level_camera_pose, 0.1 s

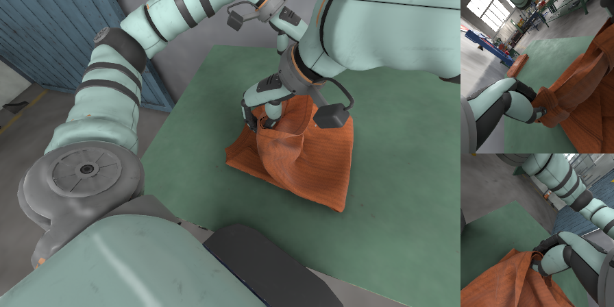R 24 273 211, 4 100 -2, -91 5 41, 1, tips 14 34 103, 19 47 105, 4 49 104. L 108 274 378, 6 100 -3, -91 7 41, 2, tips 13 -34 103, 17 -49 105, 3 -49 105. Base. Head 38 50. Camera 467, -12 86 49, 99 14 0
R506568303504600498409505541001t500500500i500500500m500500500 L527568345506600497409507541002t500500500i500500500m500500500 B500500500 E500500

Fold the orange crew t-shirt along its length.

R504572304505600498409505541000t501518492i497488495m500494498 L525572346508600496409509541000t502483493i500513495m500507497
